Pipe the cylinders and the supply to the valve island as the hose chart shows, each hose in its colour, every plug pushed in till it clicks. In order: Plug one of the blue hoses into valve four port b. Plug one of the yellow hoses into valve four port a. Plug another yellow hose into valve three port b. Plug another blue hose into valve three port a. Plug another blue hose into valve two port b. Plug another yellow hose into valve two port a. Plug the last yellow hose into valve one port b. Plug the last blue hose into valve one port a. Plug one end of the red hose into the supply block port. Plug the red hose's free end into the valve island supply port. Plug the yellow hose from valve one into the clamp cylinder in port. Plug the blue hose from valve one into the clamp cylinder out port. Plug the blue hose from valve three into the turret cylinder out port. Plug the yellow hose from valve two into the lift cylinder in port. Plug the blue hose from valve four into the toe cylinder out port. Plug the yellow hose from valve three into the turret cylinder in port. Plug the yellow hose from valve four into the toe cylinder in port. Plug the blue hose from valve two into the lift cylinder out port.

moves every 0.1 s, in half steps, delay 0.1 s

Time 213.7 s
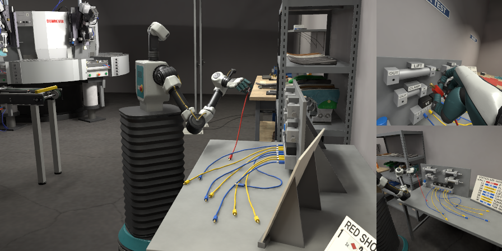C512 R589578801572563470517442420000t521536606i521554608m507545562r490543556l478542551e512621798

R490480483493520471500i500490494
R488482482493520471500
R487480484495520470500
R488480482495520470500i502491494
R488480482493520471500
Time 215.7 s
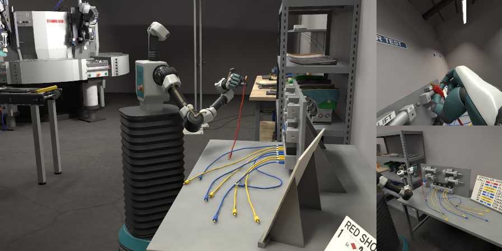C512 R582563787579518441460443428002t520534607i518557609m507545562r490543556l478542551e509615787

R507492553510478502500t500514493i503486492
R508492560512474503500i503487492
R508494564514472503500i503486492
R508494568514472503500t500516491i503484490
R508494566510476502500t501518489i504483488
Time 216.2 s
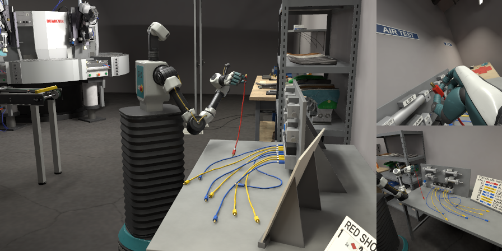C512 R584562802588526461478450416002t520534607i518557609m507545562r490543556l478542551e513625807

R508496560506484501500t500514492i503486491r500500499
R504498542t500512494i502488493
R501498519
R499496504500498500500
hold
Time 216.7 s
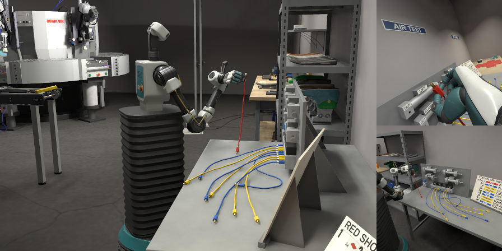C512 R586562813591529471487453413002t520534607i518557609m507545562r490543555l478542551e513629827

hold
hold
hold
hold
hold
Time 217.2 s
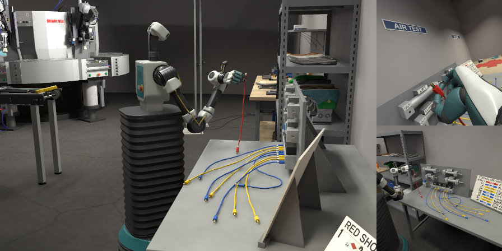C512 R586562813591529472488453412002t519534607i518557609m507545562r490543555l478542551e513629827

hold
R504514517503502505500
R508532533503506511500
R514546543504508516500
R517552539506508516500
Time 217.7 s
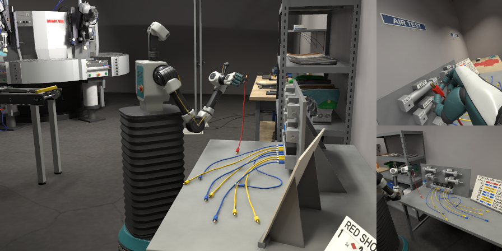C512 R587567817589535470488454412002t519534607i518557609m507545562r490543555l478542551e512630834

R521566530511510521500t500512494
R525580523512512528500t500514493i503486492
R527586517512514532500t500516491i503484490
R526584511512514534500t501518489i504483488
R526580504514514534500t501520488i504481487
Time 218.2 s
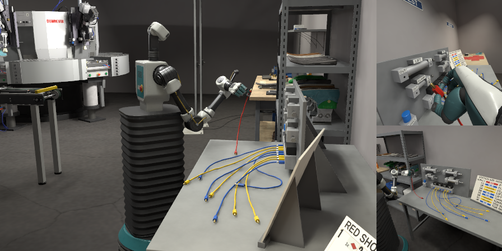C512 R594588823574557465488460409002t519534607i519557609m507545562r490543555l478542551e510631845

R525578498514516534500t502522486i505479485
R524578494512516532500t502523486
R523576491512516532500i505479485
R524576487514514534500
R524576486514514534500
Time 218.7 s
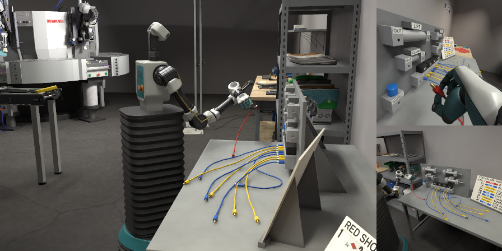C512 R600611822549580464486467407001t519535607i518557608m507545562r490543555l478542551e517627845

R525580482514516534500
R526584480514516533500
R529586476512514532500
R529592474512514532500
R528588472512512528500
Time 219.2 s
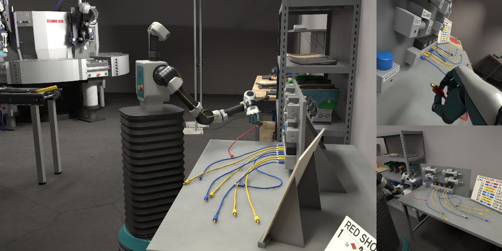C512 R607637816514595471481473405001t519535607i518557608m507545562r490543555l478542551e529618842

R523580473511510523500
R513548483507506514500
R503516495
hold
R496494501t501518489i504482488
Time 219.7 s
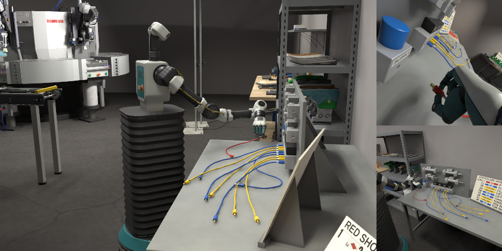C512 R611649812501597475479476405001t519535607i518557608m507545562r490543555l478542551e535612842

Rt501514492i503485491m500500499l500501499
Rt500511495i502488494
Ri502488493 B504497501
Rm500500501l501499501 B513489502
B522482502
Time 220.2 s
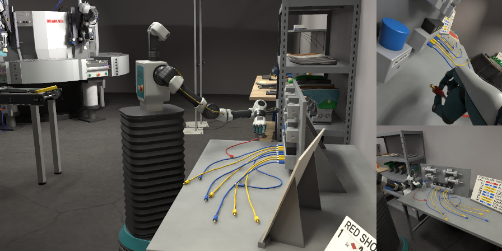C512 R612648812502597475480476405002t517534607i522557609m507545562r490543555l478543550e538612841

B525481502
B519485502
Rt504512494
hold
hold
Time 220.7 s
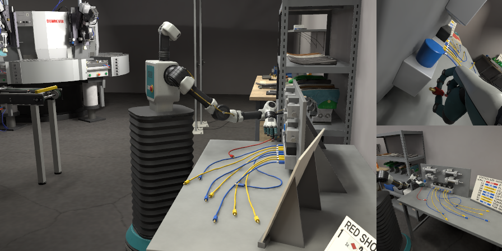C512 R625650810501597475480476405002t517534607i523556609m507546562r490543555l478542550e547612839

hold
hold
hold
hold
hold
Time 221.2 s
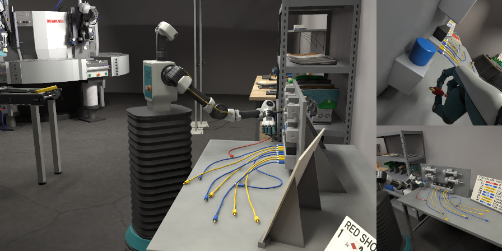C512 R623649810501597475480476405002t517534607i523556609m507546562r490543555l478542550e547612839

hold
Rt504512494i498487492
hold
hold
Ri502489494
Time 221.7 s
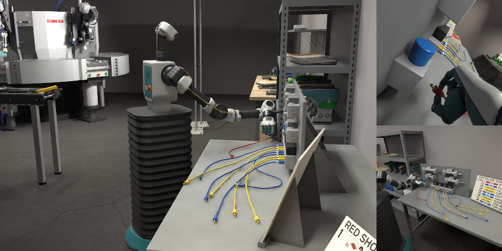C512 R623649810502597475480476405002t520534607i518557608m507546562r490543555l478542550e547612839

hold
hold
Ri499487492
hold
hold
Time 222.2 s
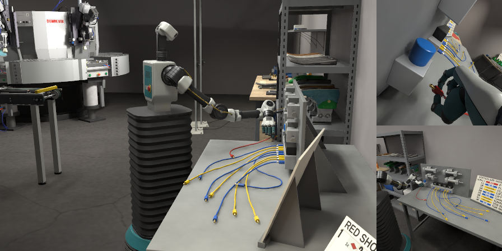C512 R623649810502597475480476405002t520534607i518557609m507546562r490543555l478542550e547612839

Ri502489494
hold
R509498498500496500500
R524502494500490502500
R529502493500490502500
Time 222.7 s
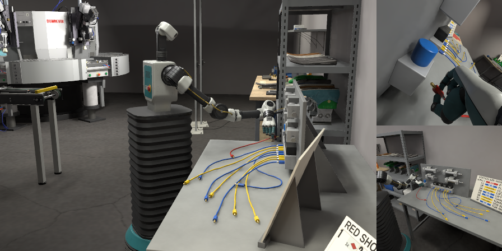C512 R626649809502597475484476404002t520534607i518557609m507546562r490543555l478542550e548610839

R520498495r500500501
R511496499t501514493i503487493
R506496500t500512494i502489494
hold
hold
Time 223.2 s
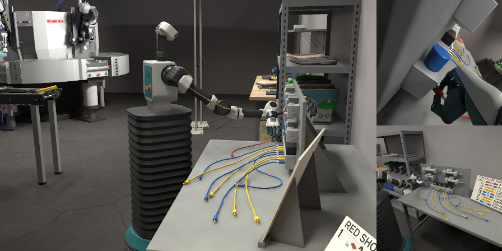C512 R630650809502597475486475404002t520534607i518557609m507546562r490543556l478542551e551606840

R498496500
hold
hold
hold
hold
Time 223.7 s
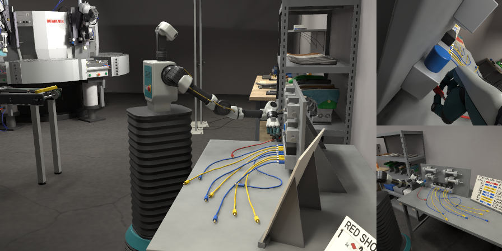C512 R630650808502597475486475404002t520534607i518557609m507546562r490543556l478542551e552606840

R496490501
R496486501t501510496i502491495
R496484501t500508497i501492496
R498482501t500507497i501493496
R500486500
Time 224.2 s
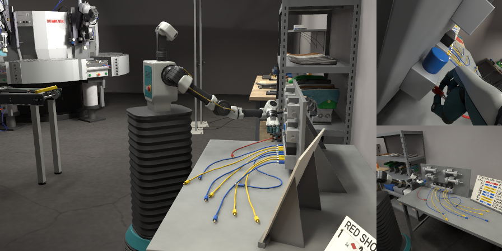C512 R629648808502597475486476404003t519533608i518557609m507546562r490543556l478542551e551607840

Rt500506497i501494497
R500494500m500499502r500499501l500500501
hold
Rl501499501
hold
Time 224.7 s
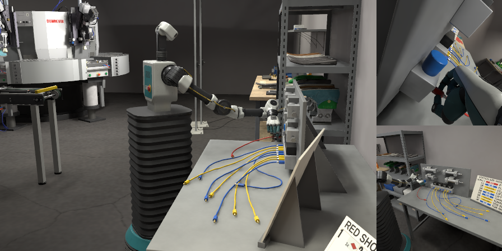C512 R630647808502597475486475404003t518533608i518557609m507545564r490542557l478541552e552606840

Rt501509495i502492495m500500501r500500501
R502496500t502516491i503486491l500500501
R506496500t503523486i505480485
R511494499t503523485i505478484m500500499r500500499l500501500
R513492499t503522486r500501498l500501499
R513492499m500500498
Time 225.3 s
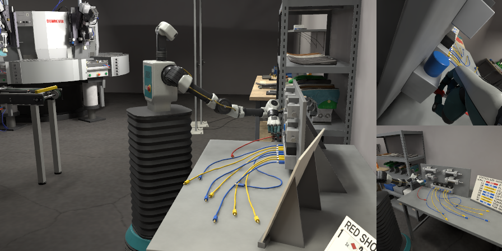C512 R631647808502597475486475404001t518535606i518557609m507545565r490542558l478541553e553604841

R516492500500498498500l500500499
R519494499
R519494499
R521492499
R521492499
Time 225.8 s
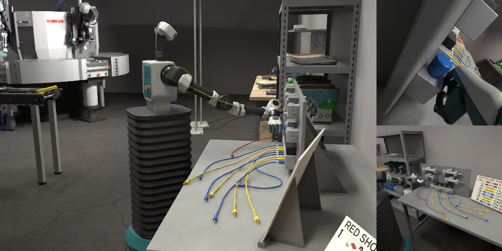C512 R633647808501597475486475404000t514536606i518557609m507544563r490543556l478542551e556599842

hold
hold
hold
R502494500
R491496502
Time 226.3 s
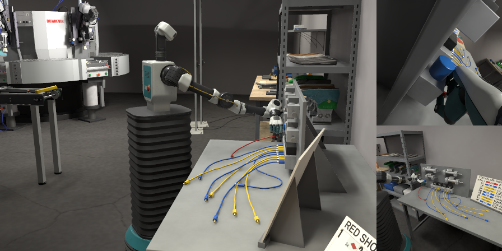C512 R634647808502597475486475404000t513536606i518557609m507544563r490543556l478542551e557596842

R487496501
R487496503
hold
Rt504520489i505480486m500501499
Rt503521487i505478484
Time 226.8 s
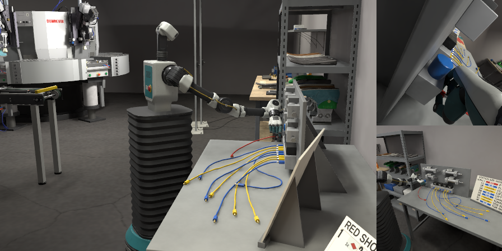C512 R633647808502597475486476404001t516535606i518557609m507545563r490543556l478542551e554603841

hold
Rt503517491i504483489
R494496500t501506498i501493497
R498498500t500499500i500501500
R498498500500500500500t500497501i499503500
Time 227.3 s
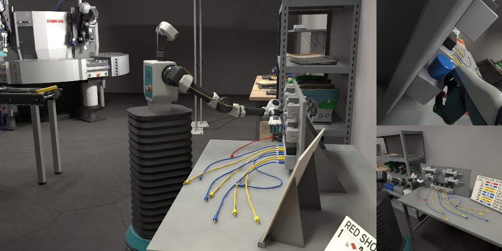C512 R633647808502597475486476404002t516534606i518557610m507545562r490543556l478542551e554602841

Rt500495501i499505499
Rt501492499i499510498m500499505r500498503l501498502
Rt501492499i499508498m500498507r500499503l501498503
Rt501498499i500504499m500500507r500498507l501498506
Rt501501500i500499500m500500506r500499505
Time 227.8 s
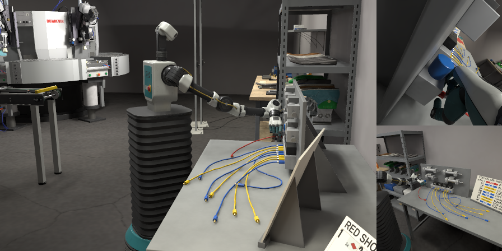C512 R633648808502597475486476404016t517525606i517568608m507544568r490542559l478540554e555601841

R495492503m500500505r500500504
R494492500i500499500r500500502l500500502
Rr500500502
Rl500500502
Rr500499501
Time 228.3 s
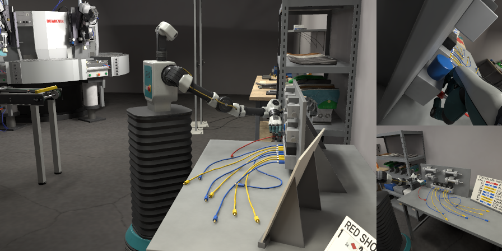C512 R633647808502597475486476404013t517527606i517567608m507544573r490541565l478539559e555601841

hold
R491488504499494504500m500500501
R479476509496486509500
R468466511492476515500
R465462510490472516500
R464464505489470518500
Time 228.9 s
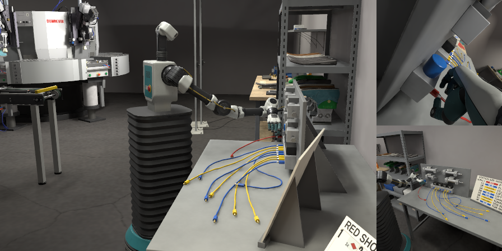C512 R630643809499596473497473404013t517527606i517567608m507544574r490540566l478539560e550608840

R463468499489470520500
R463474493488468522500
R464484487489468520500
R465492485489468520500
R465498485489468520500
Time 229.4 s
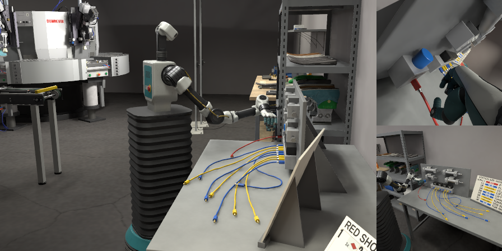C512 R620637807492592462529466411013t517527606i517567608m507544574r490540566l478539560e540619834

R464502487489468520500
R464504489489468520500
R465506491489470520500
R465508493489468520500
R467506494489468518500
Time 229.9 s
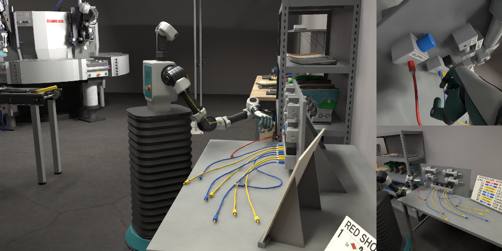C512 R612638803488586450560466427013t517527606i517567608m507544574r490540566l478539560e528628827

R466506496489468518500
R466508496489470520500
R464508495489470520500
R464508495489468520500
R464508497489468520500
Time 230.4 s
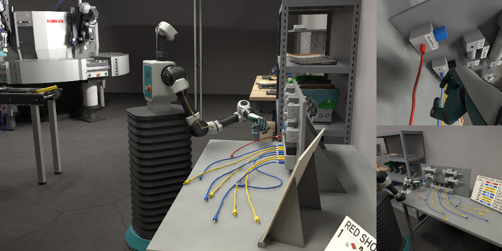C512 R603640801490578438583472451013t517527606i517567608m507544574r490540566l478539560e516634820

R464508497489468520500
R464510495489470518500
R462510495489470518500
R462510495491468520500
R460510494491468520500
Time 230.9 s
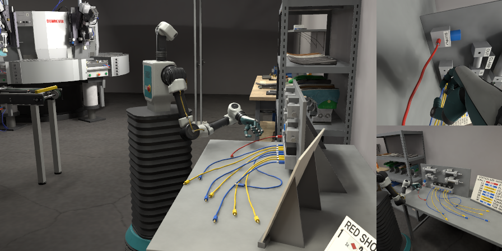C512 R594643799496570429597485480013t517527606i517567608m507544574r490540566l478539560e502636811

R458510494489468520500
R452512492489468520500
R449512491489470520500
R457510491492476515500
R478504497496488507500
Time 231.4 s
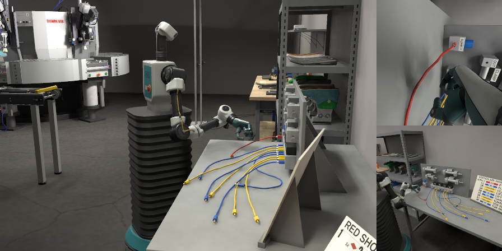C512 R583646797506563422599503510013t517527606i517567608m507544574r490540566l478539560e488634798

hold
hold
hold
R500498502
hold
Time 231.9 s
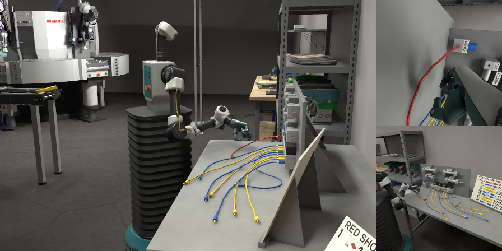C512 R580647796508562422599506515013t517527606i517567608m507544574r490540566l478539560e485632794

R500500500
hold
hold
hold
B499498495
B497494481
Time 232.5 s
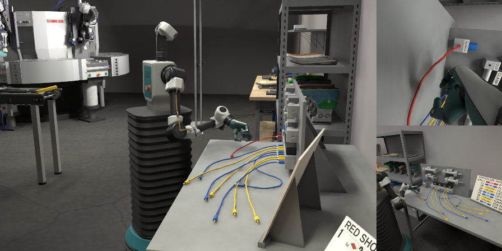C512 R580648795508561422599506515013t517527606i517567608m507544574r490540566l478539560e485632794

B494489464
B491486450
B490484445
B491485449
B493488461
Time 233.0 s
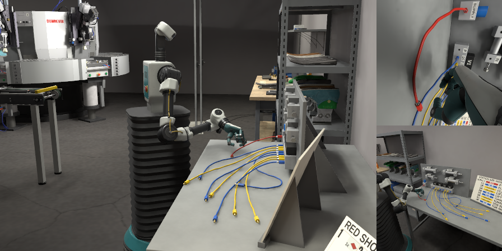C512 R564648767494562422600506497013t517527606i517567608m507544574r490540566l478539560e470632783

B496494479
hold
hold
hold
hold
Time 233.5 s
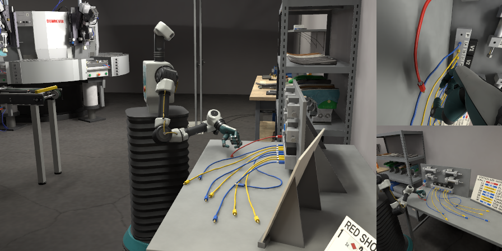C512 R560647763491561422600506494013t517527606i517567608m507544574r490540566l478539560e466632781

hold
hold
hold
hold
R501518504500504500500
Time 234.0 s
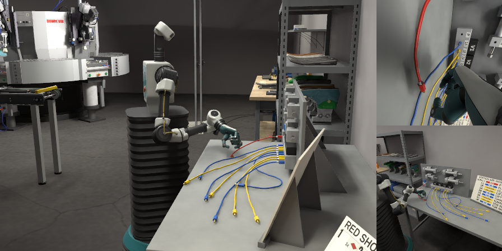C512 R560648762491562422600506494013t517527606i517567608m507544574r490540566l478539560e466632781

R501540502500506500500
R501548502500506500500
R501544502500504500500
R501536502
R500524502
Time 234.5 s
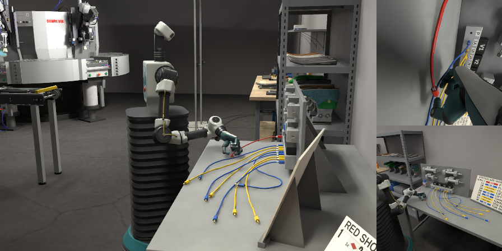C512 R560658762488562422599506489013t517527606i517567608m507544574r490540566l478539560e465634786

R500512502
hold
hold
Rt500505500i500495500
hold
Ri501495500
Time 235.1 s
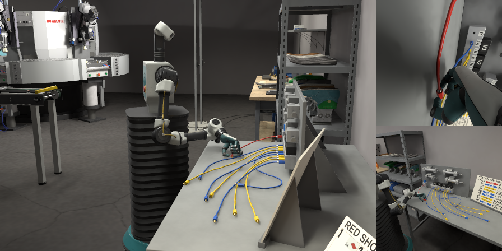C512 R560660762488562422599506489010t517529606i517565608m507544574r490540566l478539560e465634787

Rt500502500i501495500
Ri501495500
Rt500502500i500495500
Rt500501498i500497498
Rt501510495i502490494m500500497r500501498l501500498
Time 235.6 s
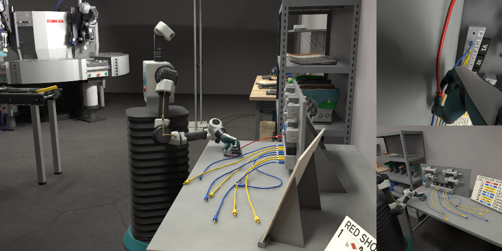C512 R560660762488562422599506490005t517532607i518560608m507544574r490540566l478539560e465635787

Rt502517490i503484489r500500497
Rt503518490i504483489m500500497r500500497l501500497
Rt503519490i504481489m500500497r500500497l501500497
Rm500500497r500500497
Rm500500497r500500497l500500498
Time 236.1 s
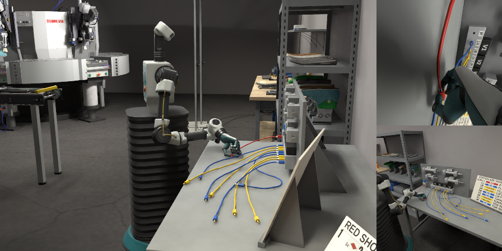C512 R560660762488562422599506489001t518535604i518558606m507544570r490540562l479539557e465635787

Ri504482489m500500497r500500497l500500498
hold
Rt502517491m500500497r500501498l500501498
hold
Rm500500497r499501498l500501498
hold
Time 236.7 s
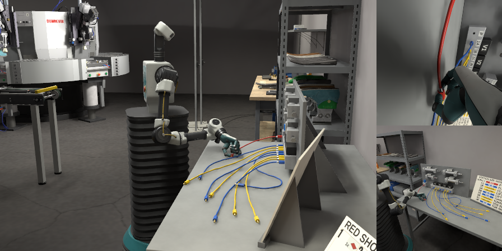C512 R560660762488562422599506490001t518536605i518558607m507544565r491541558l479540553e465634787

hold
Ri504481488m500501499r500502499l500501499
hold
R500496500
R500490500
R500482502
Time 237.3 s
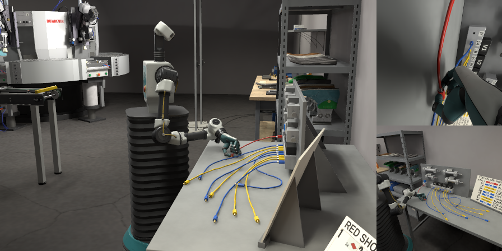C512 R560660762488562422599506490001t518535605i519558607m507545562r490543556l478541551e465634787

R500474502t502515492i503484491l500501500
R505468503497496503500t501511495i502487494m500501499r500501499l500501499
R511462505494490507500t501508497i502490495
R521462507493482511500
R532466510492476515500t501509496m500499501
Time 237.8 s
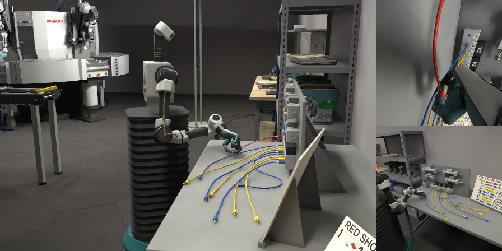C512 R561653762490559420599509494002t518535605i519558608m507546562r490543555l478542550e466634786

R538472512492472516500
R542476513490470516500
R542482513490470516500t501512494i501487493r500500501l500500501
R543486511491470518500t501514493i501486492
R541488510491468518500t502516491i502484490
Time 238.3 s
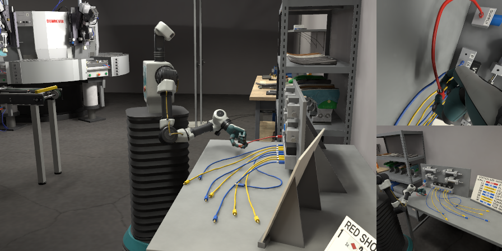C512 R572647765503552415595524518002t518535606i519558608m507545563r490543556l478542550e474634786

R539490510490468516500t502518490i502482488
R537492509490470516500t503519489i501481487
R537492509492470516500t504520489i503480487
R538492512491468518500
R536492511491468518500t503516491i503486490
